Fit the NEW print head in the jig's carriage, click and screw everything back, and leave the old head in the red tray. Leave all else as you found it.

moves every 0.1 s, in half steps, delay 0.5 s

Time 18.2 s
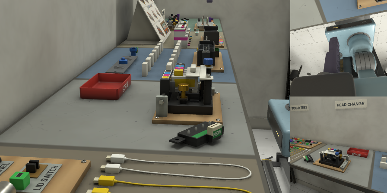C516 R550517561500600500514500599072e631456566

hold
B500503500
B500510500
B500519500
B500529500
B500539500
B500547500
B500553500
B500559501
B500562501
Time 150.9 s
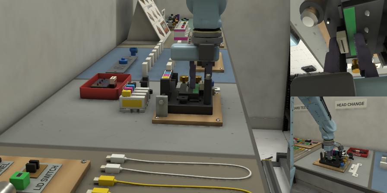C516 R537560479500600500401500514022e600458475

R484494544500558500500
R477514564500582500505
R474522575500596500500
R474522572500594500500
R477518561500580500500
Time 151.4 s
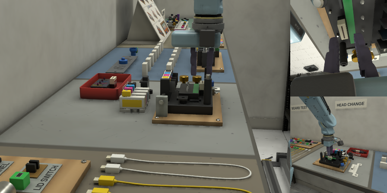C516 R537552479500600500402500518022e605457475

R485514543500558500500
R493506522500528500500
hold
hold
R501520499
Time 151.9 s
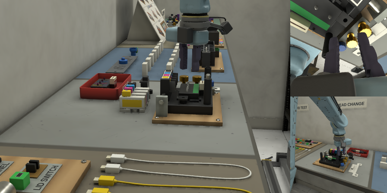C516 R530554496500600500440500580027e597459478

R500536500
R499530501
R500512503
R500504503
hold
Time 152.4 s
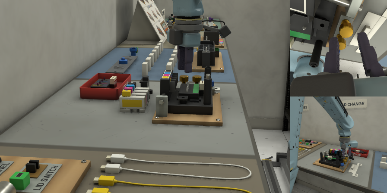C516 R528556502500600499463501593027e593460479

hold
R500500500500502500473
hold
hold
hold
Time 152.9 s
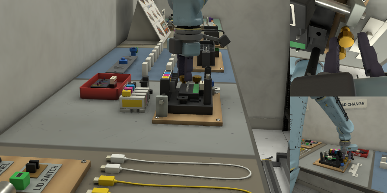C516 R528562502500600499462500593027e589461480

hold
hold
hold
hold
R500482500
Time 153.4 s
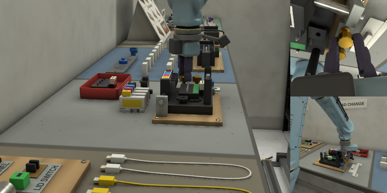C516 R528562502500600500463500593021e589461480

R500464500500496500500
R500452497500482500500
R500452492500462500500
R504470486500430500500
R505490482500404500500
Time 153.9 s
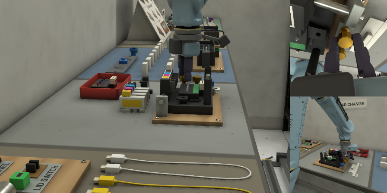C516 R528561502500600499463501593020e589461480

R502500479500394500500
R502502479500394500500
R504508483500412500500
R502512487500436500500
R502508493499466501500
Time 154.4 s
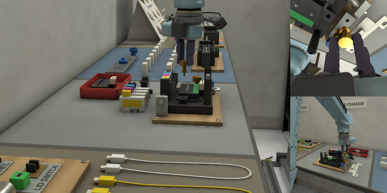C516 R529551500500600500429500571020e596459479

hold
hold
hold
hold
R500502500
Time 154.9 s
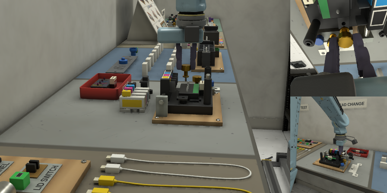C516 R529553495500600500400500500020e597459479

R500506500
R500508500
R500510500
R500510500
R500510500
R500510500
R500508500
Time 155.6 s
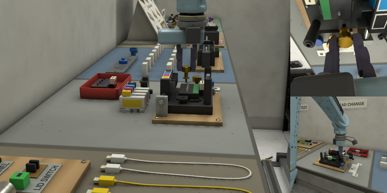C516 R530554495500600499400500499020e597459480

R500504500
hold
hold
R499502496500540500500
R499500493500580500500
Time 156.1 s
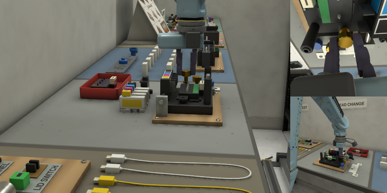C516 R529556495500600500400500499020e595459480

R498500491500596500500
R498500491500598500500
R496500493500598500500
R493500493500600500500
R492500494500600500500
R492500497500600500500
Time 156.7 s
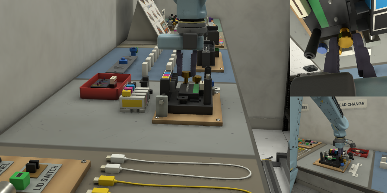C516 R530557494500600500404500527020e595459479

R492500497500602500500
R490500498500602500500
R490500501500604500500e487504485
R494500500500570500510
R500500497500488500507
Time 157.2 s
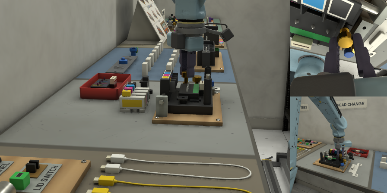C516 R528557492500600500465500594020e594459477

R506502495500422500500
R510502496500398500500
R511500501500396500500
R511498503500398500500
R510500505500400500500
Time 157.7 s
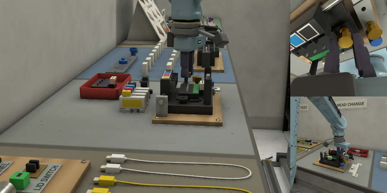C516 R526557492500600500549500587023e592460474

R510500508500402500500
R507500510500402500500
R504500510500402500500
R501500510500402500500
R499500511500404500487
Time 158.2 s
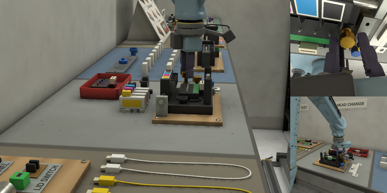C516 R529557492500600500466500594027e594459476

R497500506500452500500
R496500498500532500500
R498500491500584500500
R498500491500598500500
R495500491500600500500
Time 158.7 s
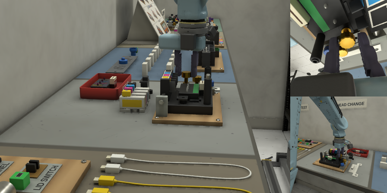C516 R530557494500600500404500529027e595459479

R493500493500600500490
R493500493500600500500
R492500494500600500500
R490500495500600500500
R490500498500602500500
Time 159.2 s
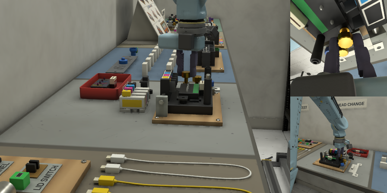C516 R529557494500600500420500560020e594459478

R489500499500602500500
R490500501500598500510e488504484
R496500498500532500507
R503500494500448500500
R510500496500404500500
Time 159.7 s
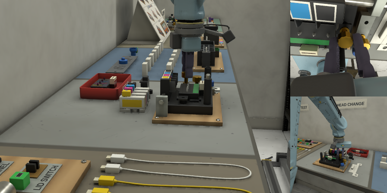C516 R528557492500600500492500600020e593460476

R510500499500396500500
R511500503500396500500
R511500506500398500500
R511500506501400501500
R508500506500402500500
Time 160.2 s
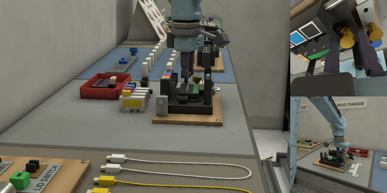C516 R527557491500600500532500595027e592460474

R505500509500402500500
R502500511500400500500
R499500511500402500500
R498500510500422500487
R497500503500492500500
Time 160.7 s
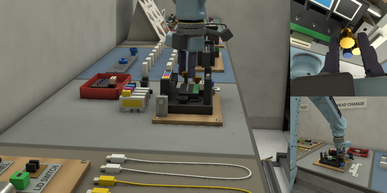C516 R529557492500600500441500581027e595459477

R497500494500562500500
R496500490500594500500
R496500490500602500500
R495500491500600500500
R493500493500600500490
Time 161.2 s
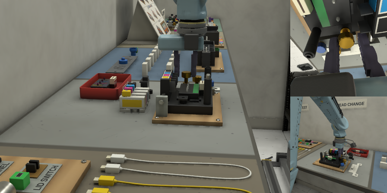C516 R530557495500600500400500507026e595459479

R492500494500598500500
R490500495500602500500
R489500497500604500500
R489500499500604500500
R489500499500604500500
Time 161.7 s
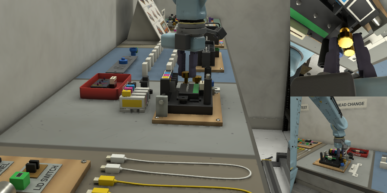C516 R529557493500600500433500574020e594459478

R492500500500572500510
R497500497500492500507
R506500495500424500500
R511500498500400500500
R511500501500396500500
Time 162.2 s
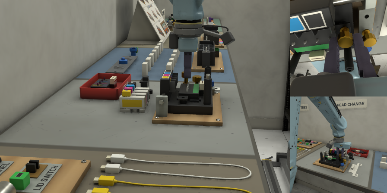C516 R527557492500600500520500598020e592460476

R510500505500398500500
R510498505500402500500
R510500508500400500500
R508500509500400500500
R505500512499400501500
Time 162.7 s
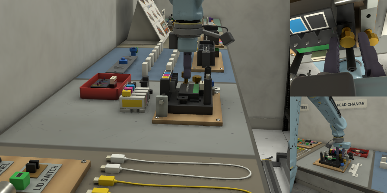C516 R528557491500600500504500600027e593460476

R501500510499402501500
R498500510501404501487
R497500506501454501500
R497500500500532500500e495500491
R497500494499582499500
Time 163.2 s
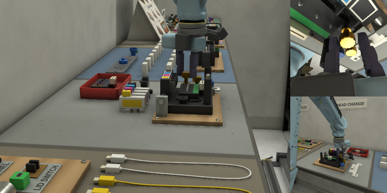C516 R530557493501600500416500554027e595459479

R496500493500598500500
R496500493500600500500
R495500494500600500490
R495500494500600500500
R493500495500600500500
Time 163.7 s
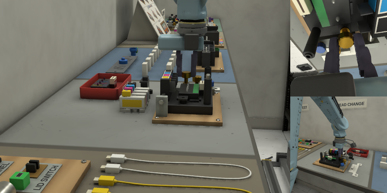C516 R530557494500600500404500527021e595459478

R492500497500600500500
R492500497500600500500
R492500500500602500500
R493500501500600500500
R496500501500566500500
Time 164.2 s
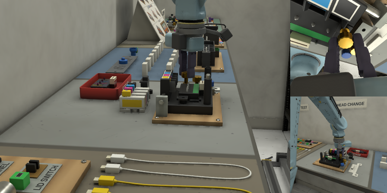C516 R529557492500600500456500590020e594459477

hold
R500500500
R500500500500500500500
R501500499500496500510
R504500496500460500507
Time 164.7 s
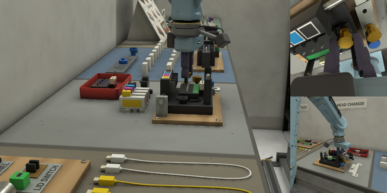C516 R526557492500600500547500588020e592460474

R507500493500418500500
R509500498500400500500
R510500499500396500500
R511500503500396500500
R510500505500398500500
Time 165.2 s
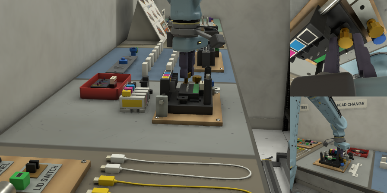C516 R526557492500600500555500583022e591460474

R508500506500402500500
R508500509500402500500
R507500510500402500500
R502500511500402500500
R498500513500402500500
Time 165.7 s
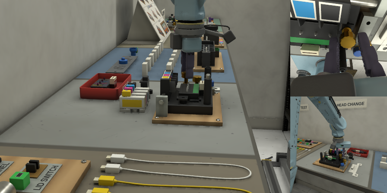C516 R529557492500600500471500596028e594459477

R497500508500434500487
R497500500500510500500
R497500494500572500500
R496500490499596501500
R495500491500600500500
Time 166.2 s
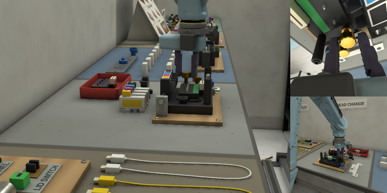C516 R530557494500600500406500534028e595459479

R495500491500600500500
R493500493500598500490e494502484
R492500494500598500500
R490500495500600500500
R490500498500602500500
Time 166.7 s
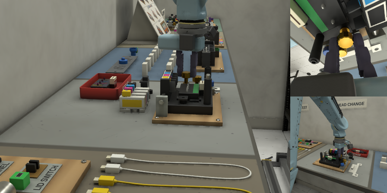C516 R530557494500600500412500548021e595459479

R489500499500602500500
R490500501500604500500
R494498500500556500510
R502498496500470500507
R506500495500414500500
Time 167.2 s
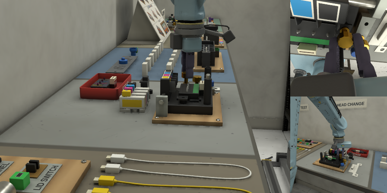C516 R528557492500600500496500600020e593460475

R510502499500398500500
R511500501500396500500
R511498503500400500500
R510500505500402500500
R510500508500400500500
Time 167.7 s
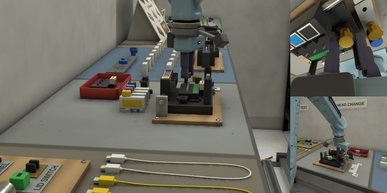C516 R527557492500600500537500593028e592460474

R507500510501402501500
R504500510501402501500
R499500511500402500500
R497500511500406500487
R497500506500468500500
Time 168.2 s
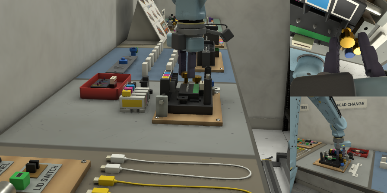C516 R529557492500600500446501584027e594459477

R499500496500546500500
R498500491500588500500
R498500491500600500500
R495500491500600500500
R493500493500600500490
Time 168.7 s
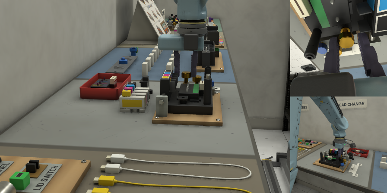C516 R530557495500600500400500508025e595459479

R492500494499598501500
R493500495499598501500
R492500497500600500500
R490500498500602500500e488502484
R492500500500602500500
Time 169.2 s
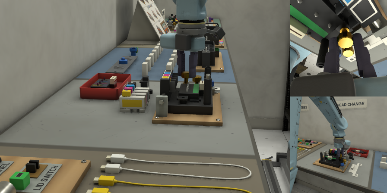C516 R529557493500600500429500571020e594459478

R492500500500588500510
R497500497500514500507
R505500493500436500500
R510500496500402500500
R511500501500396500500
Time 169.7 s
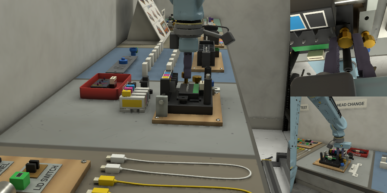C516 R527557492500600500515500599020e593460475

R511500503500398500500
R511500506500400500500
R510500508500400500500
R507500507500402500500
R505500509500402500500
